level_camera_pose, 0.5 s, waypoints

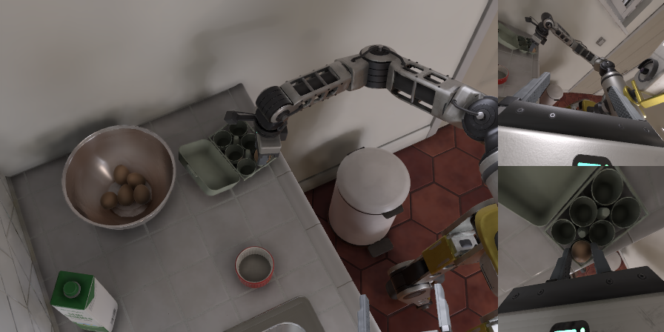R -2 1294 685, -14 99 -2, -12 0 99, 36. L 221 975 248, 10 27 96, 91 -42 3, 110. Camera 1345, -2 89 45, 100 2 0
R500824421486599498488500599036 L555744312510527596591458503110

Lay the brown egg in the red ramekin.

R500808421486599498488500599035
